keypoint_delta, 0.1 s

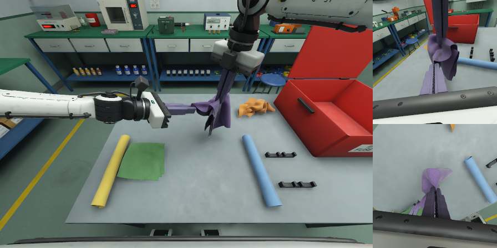R 122 273 367, -9 100 0, 69 7 -72, 4. L 18 306 349, 82 39 43, 47 -1 -88, 2. Base. Head 0 48. Camera 1299, 0 74 67, 100 0 0

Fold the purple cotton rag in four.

R510504500493499502503500498 L498482501494509503498509495 B500500500
